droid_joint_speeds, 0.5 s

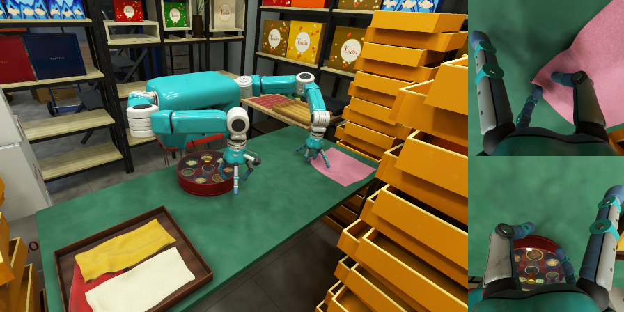R joints 99 41 -75 77 -81 93 1, 541 -130 131, 0 0 -100, -57 -82 0, 50, tips 0 -32 123, 94 0 110, 0 32 123, -92 0 112. L joints 83 74 -86 96 -85 75 128, 494 374 11, 0 3 -100, 0 100 3, 24, tips 0 20 122, 93 0 112, 0 -17 122, -96 0 108. Torso joints 316. Base. Camera 1097 -560 648, -68 52 -52, 59 81 4

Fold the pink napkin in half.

[0.00, 0.00, 0.00, 0.00, 0.00, 0.00, 0.00, 0.60, 0.000, 0.000, 0.000, 0.000, 0.000, 0.000, 0.000, 0.000, 0.000, 0.000, 0.000, 0.000, -0.01, 0.01, 0.01, -0.01, 0.02, -0.01, -0.02, 0.74, 0.000, -0.007, 0.001, -0.004, 0.000, 0.004, 0.000, -0.006, 0.003, 0.000, 0.000, 0.000, 0.000, 0.000, 0.000, 0.000]
